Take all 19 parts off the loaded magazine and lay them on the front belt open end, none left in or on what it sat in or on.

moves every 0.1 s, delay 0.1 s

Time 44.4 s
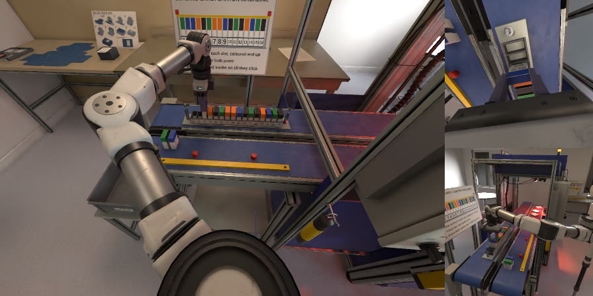C548 R478606403499600499507501600043e446555319

R485483474
R479494464
R476503458
R475508455
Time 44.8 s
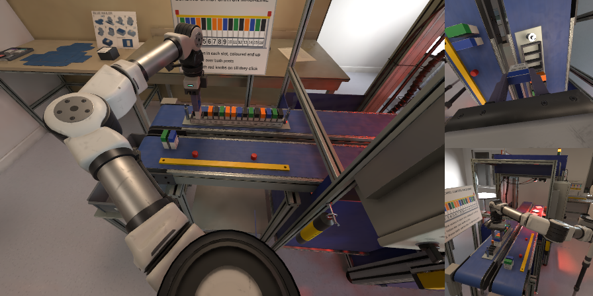C548 R471600391498600500507500600043e438551311

R475509455
R476514456
R478520460
R484524472
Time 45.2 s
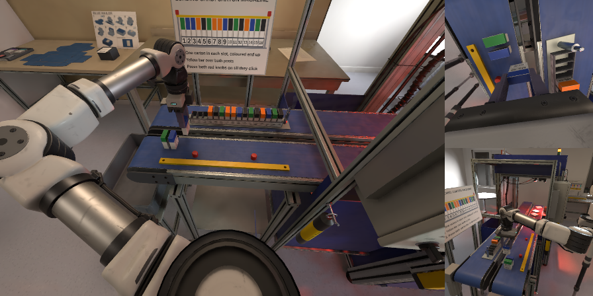C548 R461605372499600500507500600043e424552293

R490525484499500500500
R496521493
R499515498
R500507500
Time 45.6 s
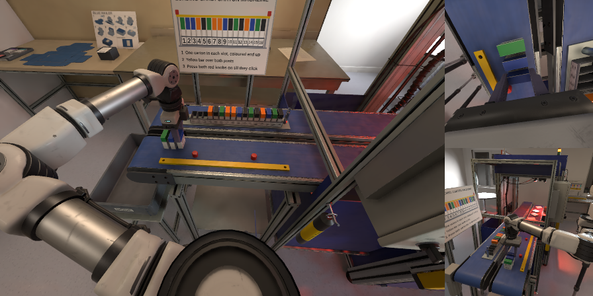C548 R458614366499600499507501600043e419556285

hold
hold
R500502500500500500519
hold
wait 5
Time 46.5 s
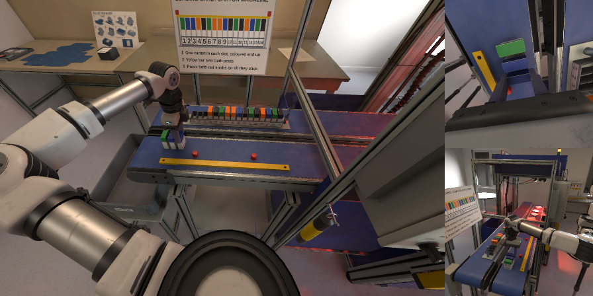C548 R458615366499600499507501600047e419556285

hold
hold
hold
R500494500e500501501
R500483500
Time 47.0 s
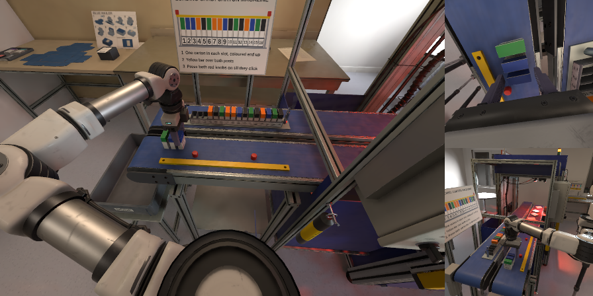C548 R458615366499600499507501600062e419556285

R503474503
R507471509
R514476519
R521485530
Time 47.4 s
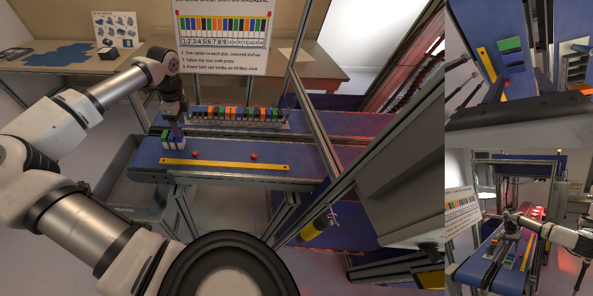C548 R460604370499600500507501600062e422552289

R527493536
R529497538
R528499539500500500500
R528500539
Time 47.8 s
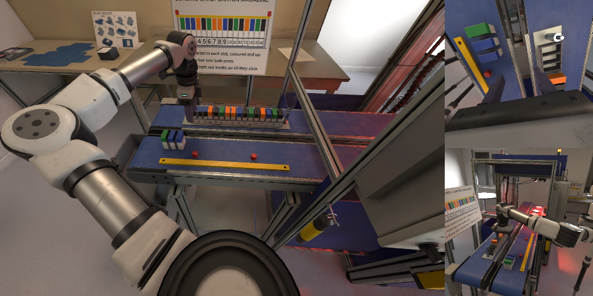C548 R472602386499600499507501600062e433551306

R528501538
R526503536
R521506529
R512512518
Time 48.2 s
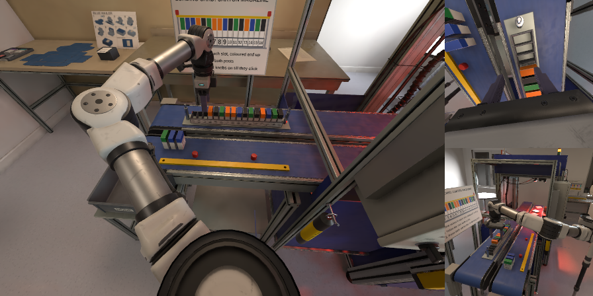C548 R482602399499600498507502600062e444552317

R505512508
hold
hold
hold
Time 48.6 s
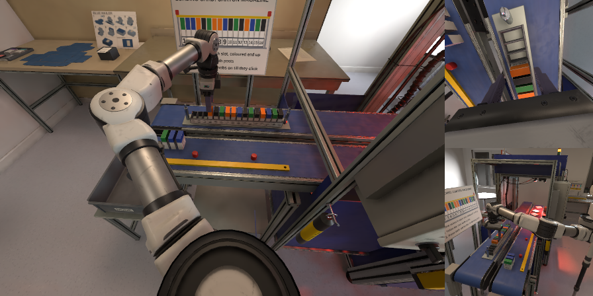C548 R484606403498600499507501600062e448555321

R500508500
R500517501
R500520501
R500516500
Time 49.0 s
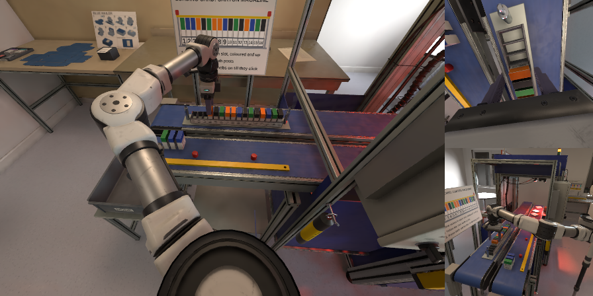C548 R484611403498600499507501600062e447556321

R500509499
R500503500
hold
R500500500500500499477
hold
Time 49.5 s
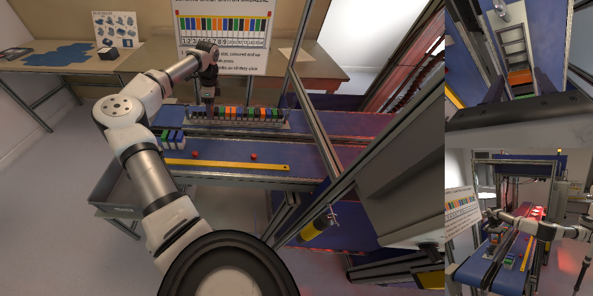C548 R484614403498600499507501600062e447558321

hold
hold
hold
hold
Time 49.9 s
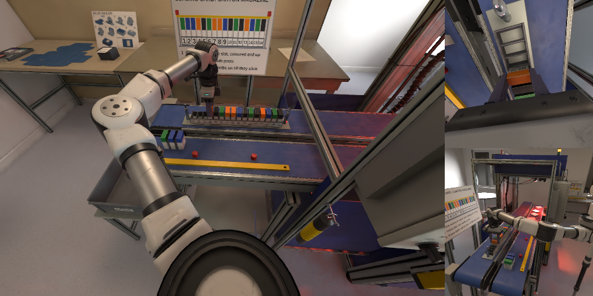C548 R484614403499600499507501600043e446558321

hold
R500500500500500500494
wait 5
R500492500
R500484500
R500475500
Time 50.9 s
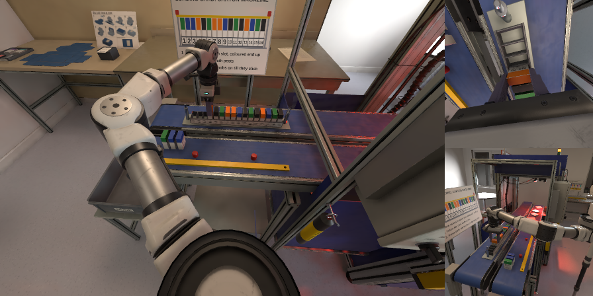C548 R484612403499600499507501600043e447558321

R499471498
R493475487
R486484473500500501500e478492479
R480494463
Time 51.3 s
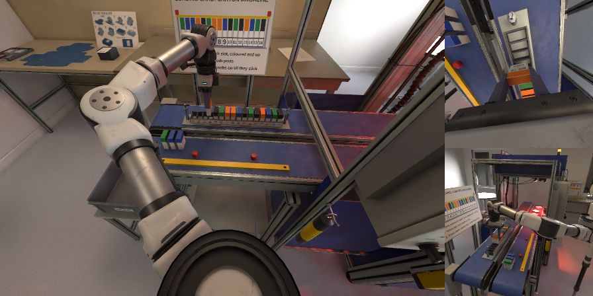C548 R482601399499600499507501600043e446552319

R477502458
R476507455
R476510454
R476515456
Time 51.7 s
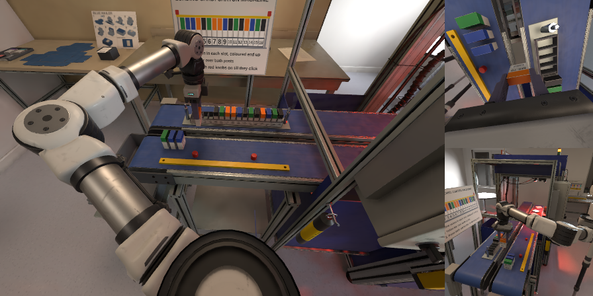C548 R473602381498600500507500600043e432551304

R478520460
R485524471
R491526483
R496522493
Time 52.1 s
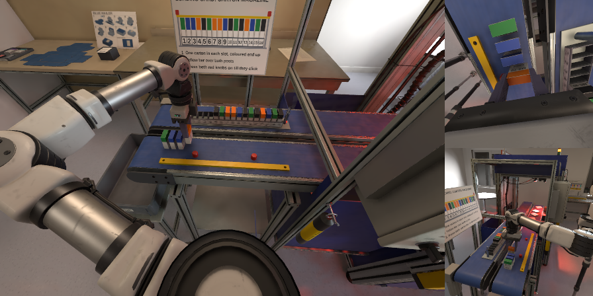C548 R465610367499600500507500600043e421553289

R499514498
R500506500
hold
hold
